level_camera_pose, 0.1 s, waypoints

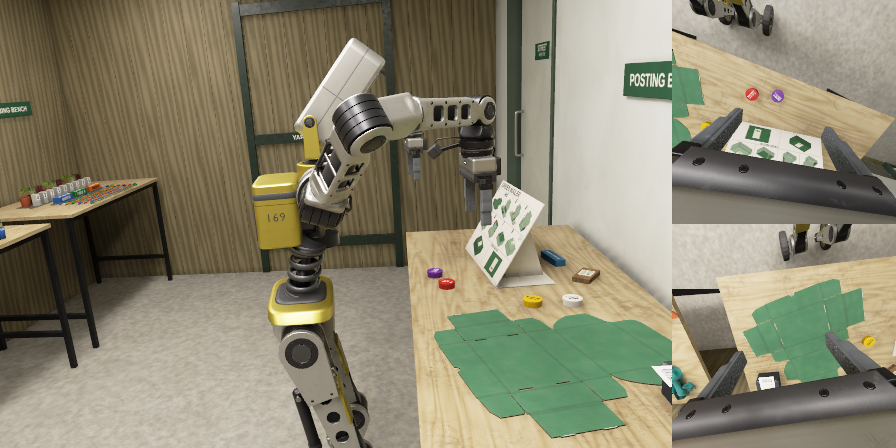R 274 286 1097, 0 100 0, -2 0 100, 110. L 236 314 1781, 0 100 0, -2 0 100, 110. Base. Camera 1476, -2 25 97, 100 8 0
R569571524500600500498500600110 L559579695500600500498500600110 B500500500

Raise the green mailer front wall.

L559578695500600500498500600110 B504500414
